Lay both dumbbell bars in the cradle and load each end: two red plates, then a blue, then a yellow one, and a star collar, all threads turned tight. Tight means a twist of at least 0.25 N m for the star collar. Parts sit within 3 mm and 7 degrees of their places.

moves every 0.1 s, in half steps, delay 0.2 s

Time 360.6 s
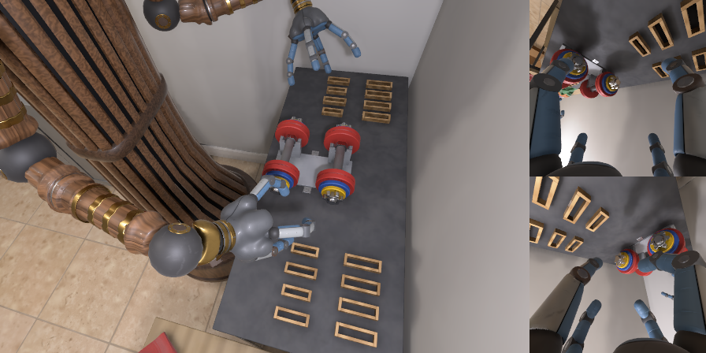C557 R495655321560565547506439579121t500431690i572500676m500572677r428500677e363610341 L530655451528565430530563571196t500610679i609500679m500391679r390500679e409614479

hold
Rt500494497m500502499
Rt500497499
Rt500499500
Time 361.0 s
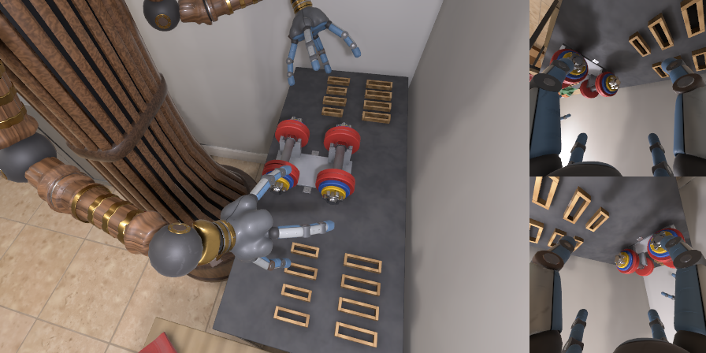C557 R495655321560565547506439579195t500392680i608500679m500610679r392500679e363610341 L530655451528565430530563571196t500610679i609500679m500391679r390500679e409614479

Rt500501500
hold
hold
hold
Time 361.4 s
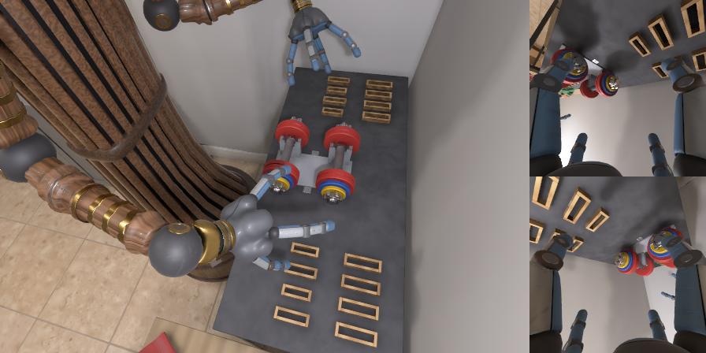C557 R495655321560565547506439579195t500390679i609500679m500609679r391500679e363610341 L530655451528565430530563571196t500610679i609500679m500391679r390500679e409614479

hold
hold
hold
hold
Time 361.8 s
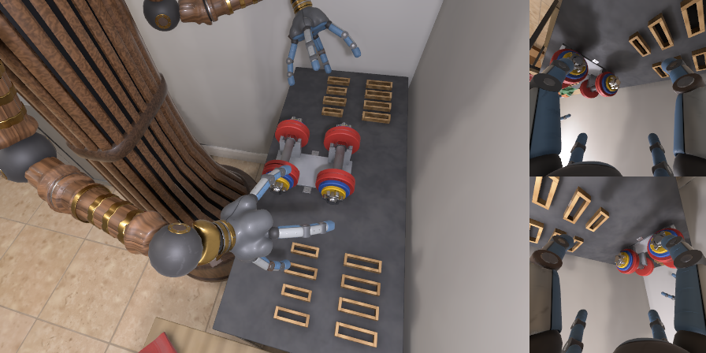C557 R495655321560565547506439579195t500390679i609500679m500609679r391500679e363610341 L530655451528565430530563571196t500610679i609500679m500391679r390500679e409614479

hold
hold
hold
hold
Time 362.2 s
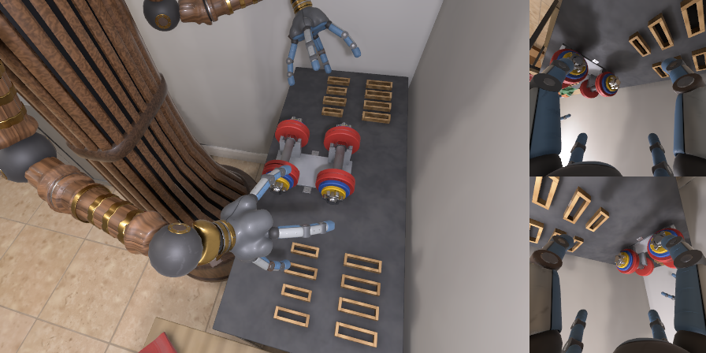C557 R495655321560565547506439579195t500390679i609500679m500609679r391500679e363610341 L530655451528565430530563571196t500610679i609500679m500391679r390500679e409614479

done
